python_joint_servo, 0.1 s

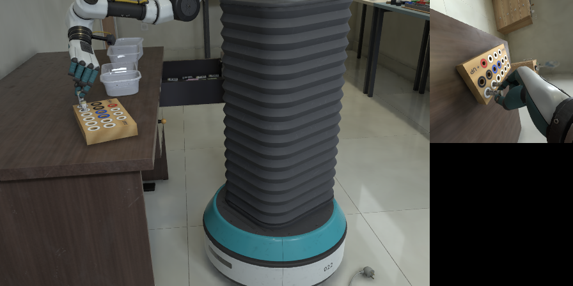R joints 42 1 62 40 -79 -103, 637 -126 806, 47 3 -88, -6 100 0, 2, tips 16 35 124, 16 59 126, 7 45 63, -10 43 56, -22 42 51. Torso joints 343. Base. Camera 977 961 1141, -53 -73 -42, -80 60 -3
arm.servo_j([0.724, 0.010, 1.078, 0.699, -1.373, -1.804])
arm.gripper.move(0.002)
arm.move_thumb(0.016, 0.035, 0.124)
arm.move_index(0.016, 0.059, 0.126)
arm.move_middle(0.007, 0.045, 0.063)
arm.move_ring(-0.010, 0.043, 0.056)
arm.move_little(-0.022, 0.042, 0.051)
torso.move(0.343)
base.move(0.000, 0.000, 0.000)

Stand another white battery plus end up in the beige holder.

arm.servo_j([0.725, 0.010, 1.071, 0.699, -1.368, -1.809])
arm.gripper.move(0.000)
arm.move_thumb(0.017, 0.045, 0.121)
arm.move_index(0.017, 0.049, 0.122)
arm.move_ring(-0.010, 0.043, 0.057)
arm.move_little(-0.022, 0.042, 0.050)
